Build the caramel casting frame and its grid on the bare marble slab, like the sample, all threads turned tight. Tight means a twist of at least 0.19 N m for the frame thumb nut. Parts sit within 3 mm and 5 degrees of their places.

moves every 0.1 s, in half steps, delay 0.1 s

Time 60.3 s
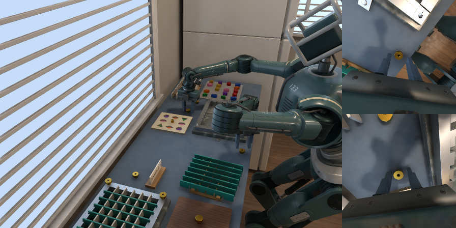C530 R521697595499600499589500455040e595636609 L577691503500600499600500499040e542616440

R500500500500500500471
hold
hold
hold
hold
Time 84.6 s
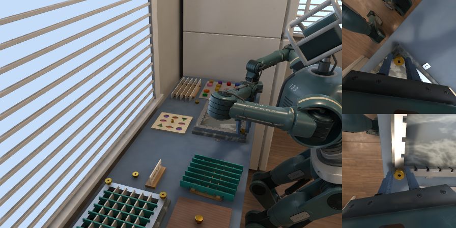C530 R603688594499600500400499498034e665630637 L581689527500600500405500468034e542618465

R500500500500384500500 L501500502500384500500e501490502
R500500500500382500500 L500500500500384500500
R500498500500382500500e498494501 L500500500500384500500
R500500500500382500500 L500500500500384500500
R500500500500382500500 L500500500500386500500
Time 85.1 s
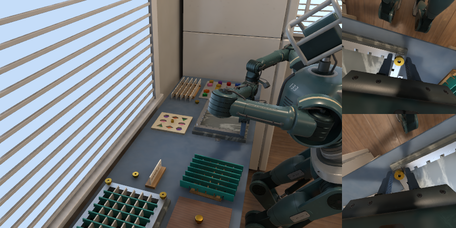C530 R603688594499600500455499411034e665630637 L581689528500600500483500402034e542616466

R500500500500382500500 L500500500500384500500e503490500
R500500500500382500500e498500501 L500500500500384500500
R500500500500382500500 L500498500500384500500
R500500500500382500500 L499498498500384500500
R500500500500382500500 L499500498499384498500
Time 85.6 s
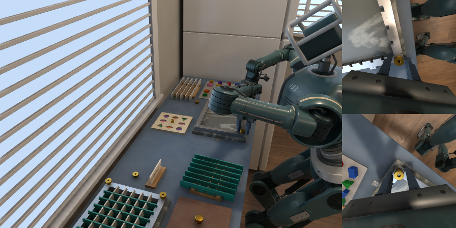C530 R603688594499600500558500419034e665630637 L581688528500600500578500437034e543613466

R500500500500382500500 L500500500499384498500e503488500
R500500500500382500500 L500500500500384500500
R501500502500382500500e498496501 L500500500500384500500
R500500500500382500500 L500500500500384500500
R500500500500382500500 L500500500500384500500
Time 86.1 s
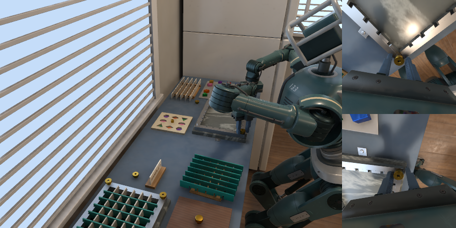C530 R603688594499600500599501514034e665630637 L581688527500600499592500539034e544611467

R500500500500382500500 L500500500500386500500e504488502
R500500500500382500500 L500500500500386500500
R500500500500382500500 L502500499500384500500
R500500500502382499500 L502500499500392500500e504486502
R500500500502382499500 L500500500500432500500
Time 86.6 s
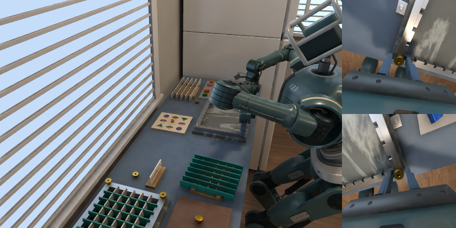C530 R603688594499600500533500594034e665630637 L581689527500600499511501599034e544609467

R500500500500390500500 L500500500500474500500
R498500501500430500500
R500500500500474500477 L500500500500500500477
R500500500
hold
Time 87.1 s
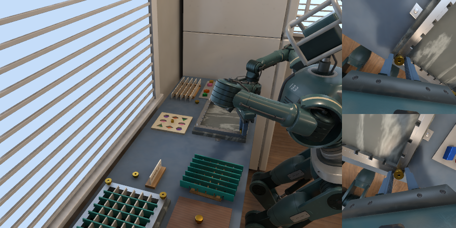C530 R603688594499600500470499595027e665630637 L581689527500600499490501600026e545607467

hold
R500500500500508500500 L500500500500508500500
R500500500500546500500 L500500500500548500500
R500500500500588500500e498494501 L500500500500590500500
R500500500500608500500 L500500500500612500500
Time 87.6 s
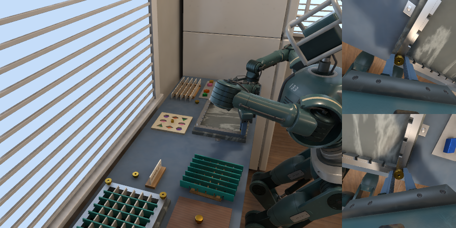C530 R603688594499600500492500600024e665630637 L581689527500600499514501599024e544608467

R500500500500612500500 L500500500500616500500
R501500502500612500500 L500500500500616500500e498510497
R501500502500614500500 L500500500500616500500
R501500502500612500500 L500500500500614500500
R501500502500612500500 L500500500500614500500e498506497
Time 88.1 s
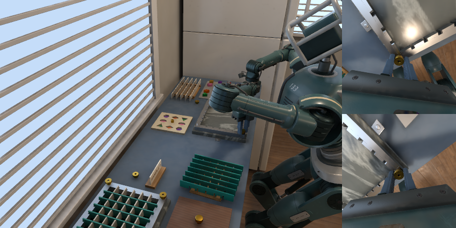C530 R602688594499600500582501558024e665630637 L581689527500600499593500536024e544611467

R501500502500614500500e501494502 L500500500500616500500
R501500502500614500500 L500500500500616500500
R501500502500612500500 L500500500500616500500
R501500502500612500500 L500500500500616500500
R501500502500612500500 L500500500500616500500
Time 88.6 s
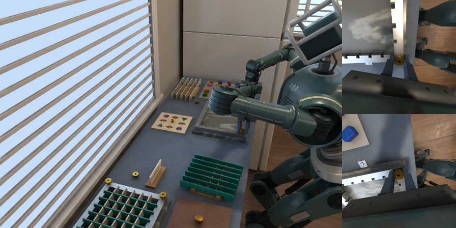C530 R602688594499600500591501459024e664630637 L581689527500600499577500436024e543613466

R501500502500612500500 L500500500500614500500e501508502
R503500500500612500500e503498500 L500500500500614500500
R503500500500614500500 L500500500500616500500
R503500500500612500500 L500500500500616500500
R503500500500612500500 L500500500500612500500
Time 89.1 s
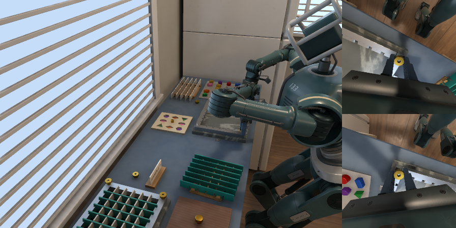C530 R602688594499600500511500401024e665630637 L581689527500600500481500402024e542616466

R503500500500612500500 L500500500500592500500e501504502
R503500500500608500500 L500500500500568500500
R503500500500590500500 L500500500500556500500
R502500499500568500500 L500500500500552500500
R502500499500558500500e498494501 L500500500500532500500
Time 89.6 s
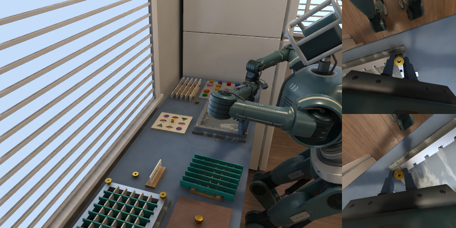C530 R602688594498600500428499431024e665631637 L581689528500600500421500438023e542617466

R502500499499552498500 L500500500500512500500
R502500499499534498500
hold
hold
L502500499500524500500
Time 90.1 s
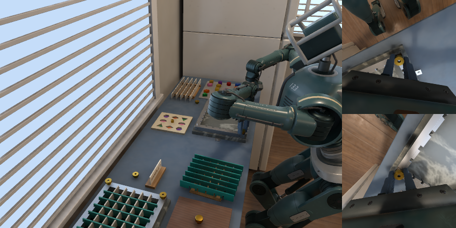C530 R602688594499600499411499455024e665630637 L581689528500600499416500446023e542617466

L502500499500542500500
L502500499500532500500
hold
L500500500500504500500
hold
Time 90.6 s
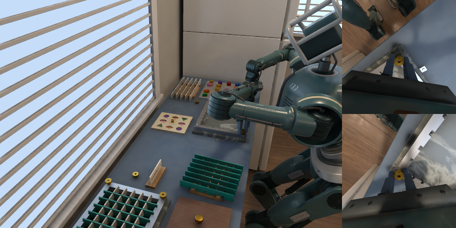C530 R602688594499600499411499455024e665630637 L581689527500600500407500463023e542618466

R501500502500500500511 L500500500500502500512
hold
hold
hold
R497496500 L500496500
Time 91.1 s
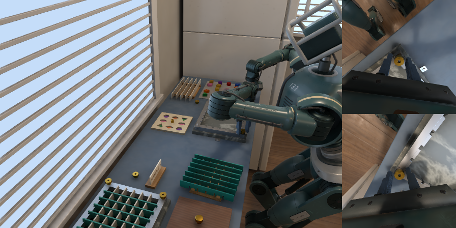C530 R603688594499600500411499455035e665630637 L581689528500600500407500464035e542618466

R490478497500492500500 L494478495500494500500
R479462495500482500500 L485460486500486500500e500472473
R458470493500462500500e449494504 L464464467500470500500e499474447
R433484489501442502500 L446482448500452500500e497484419
R419494486500430500500 L427494432500438500500
